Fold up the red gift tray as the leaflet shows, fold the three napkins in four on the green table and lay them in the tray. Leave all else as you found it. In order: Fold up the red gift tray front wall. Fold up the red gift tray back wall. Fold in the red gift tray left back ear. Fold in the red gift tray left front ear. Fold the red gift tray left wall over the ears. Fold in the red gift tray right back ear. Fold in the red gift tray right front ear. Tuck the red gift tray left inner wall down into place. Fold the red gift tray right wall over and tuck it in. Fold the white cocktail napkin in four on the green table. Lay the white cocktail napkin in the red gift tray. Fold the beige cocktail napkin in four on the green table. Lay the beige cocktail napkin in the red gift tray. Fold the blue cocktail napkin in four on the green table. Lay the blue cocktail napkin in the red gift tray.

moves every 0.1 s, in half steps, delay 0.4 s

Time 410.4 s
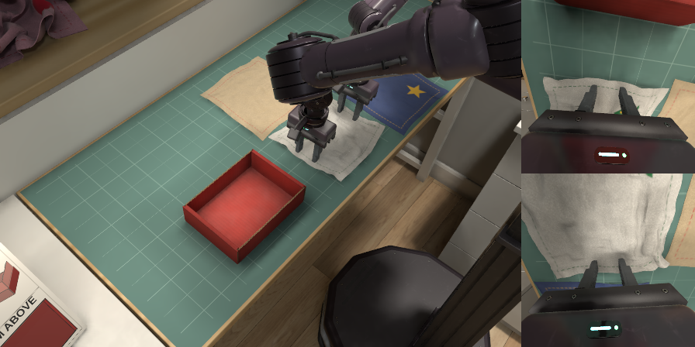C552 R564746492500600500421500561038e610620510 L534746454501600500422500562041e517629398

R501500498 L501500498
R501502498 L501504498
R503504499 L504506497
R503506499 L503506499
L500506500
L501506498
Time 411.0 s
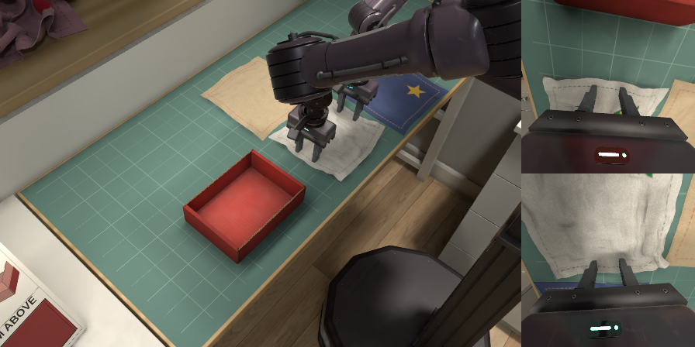C552 R564746492500600500421500561040e610620510 L533746454501600500422500562041e517629398

R501504498500500500492 L501506498500498500491
hold
R503506499 L501506498501500498500
L501506498501500498496
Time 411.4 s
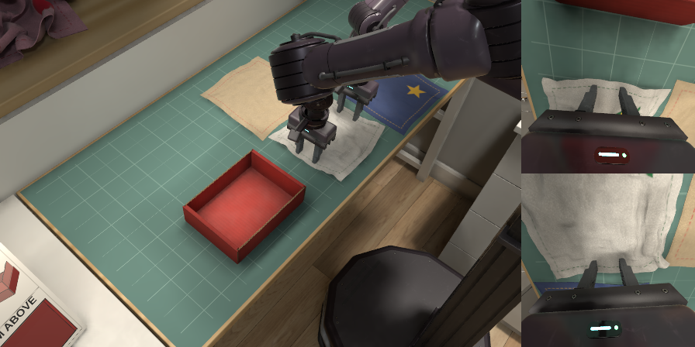C552 R564746492500600500421500561040e610620509 L534747454500600500422500562041e518629398

hold
R502504501 L501506498500500500500
R502504501500500500496 L501506498500500500495
hold
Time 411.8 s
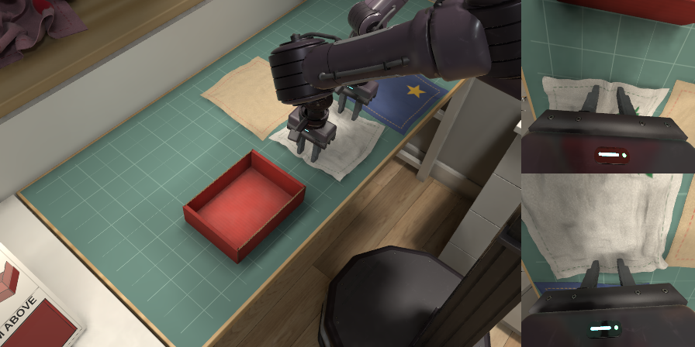C552 R564746492500600500421500561033e610620509 L534747454500600500421500562032e518629398

L500504496
R503506499
L499506497
R503504499
R503504499499502502492 L500506496500500500494
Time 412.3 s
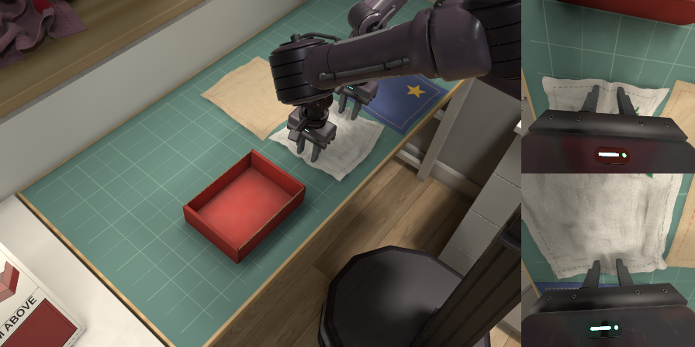C552 R564746492500600500421500561029e610620509 L534747454500600500421500562029e518629398

hold
R502506501500500500500 L502506496
hold
hold
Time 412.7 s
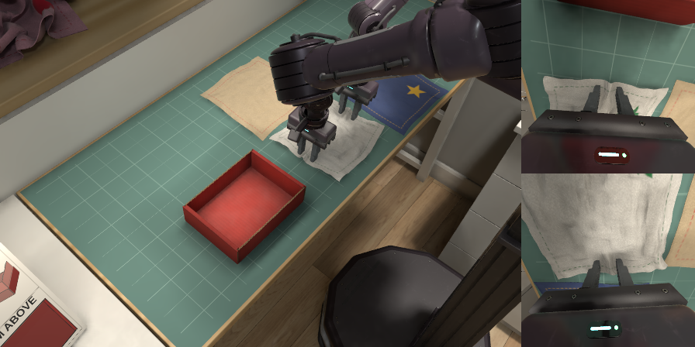C552 R564746492499600500421500562029e610620509 L534747454500600501421500562023e518629398

R503504499
R503504499500500500495 L499506497500500500494
hold
R502506501
